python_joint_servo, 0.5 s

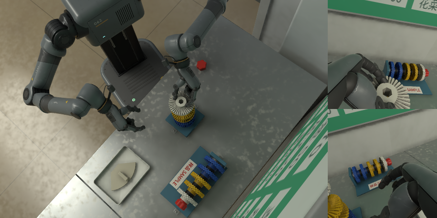R joints 18 58 1 123 -120 71 -103, 535 -153 233, 22 67 -71, 92 -39 -9, 37, tips 17 9 124, 27 82 125, 6 44 74, -13 40 66. L joints 58 59 -38 114 -127 72 -73, 580 32 259, 27 -65 -71, -88 -47 9, 24, tips 18 -17 123, 26 -70 125, 6 -45 63, -14 -43 57. Torso joints 580. Base. Camera 978 -137 1534, -31 7 -95, 55 82 -12
right.servo_j([0.310, 1.007, 0.014, 2.141, -2.099, 1.244, -1.801])
right.gripper.move(0.037)
right.move_thumb(0.017, 0.009, 0.124)
right.move_index(0.027, 0.082, 0.125)
right.move_middle(0.006, 0.044, 0.074)
right.move_ring(-0.013, 0.040, 0.066)
left.servo_j([1.020, 1.034, -0.658, 1.994, -2.220, 1.265, -1.277])
left.gripper.move(0.024)
left.move_thumb(0.018, -0.017, 0.123)
left.move_index(0.026, -0.070, 0.125)
left.move_middle(0.006, -0.045, 0.063)
left.move_ring(-0.014, -0.043, 0.057)
torso.move(0.580)
base.move(0.000, 0.000, 0.000)

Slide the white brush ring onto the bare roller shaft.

right.servo_j([0.311, 1.007, 0.013, 2.140, -2.099, 1.244, -1.802])
right.move_index(0.027, 0.083, 0.125)
right.move_middle(0.006, 0.044, 0.075)
right.move_ring(-0.013, 0.041, 0.066)
left.servo_j([0.997, 1.034, -0.674, 2.003, -2.245, 1.244, -1.266])
left.gripper.move(0.009)
left.move_thumb(0.019, -0.026, 0.122)
left.move_index(0.025, -0.062, 0.123)
left.move_ring(-0.013, -0.043, 0.056)
